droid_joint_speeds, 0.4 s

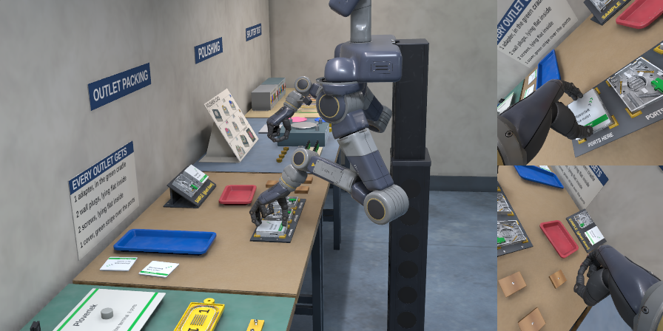R joints -70 -54 102 110 81 -81 -37, 346 -397 171, 1 0 -100, 87 49 0, 0, tips 17 39 106, 19 51 107, 6 43 69, -10 41 61, -21 40 55. L joints -30 -26 -9 125 -26 -70 39, 300 92 41, 0 0 -100, -100 1 0, 66, tips 15 -8 125, 23 -87 126, 6 -90 125, -10 -43 56, -22 -42 51. Torso joints 620. Base. Camera -10 1887 756, 20 -94 -28, -98 -19 -4

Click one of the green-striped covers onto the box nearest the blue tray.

[0.00, 0.00, 0.00, 0.00, 0.00, 0.00, 0.00, 1.00, 0.000, 0.000, 0.000, 0.000, 0.000, 0.000, 0.000, 0.000, 0.000, 0.000, 0.000, 0.000, 0.000, 0.000, 0.000, 0.00, -0.01, 0.00, -0.03, -0.01, 0.03, 0.02, 0.47, 0.000, 0.000, 0.000, 0.000, 0.000, 0.000, 0.000, 0.000, 0.000, 0.000, 0.000, 0.000, 0.000, 0.000, 0.000, 0.000, 0.000, 0.000, 0.000]
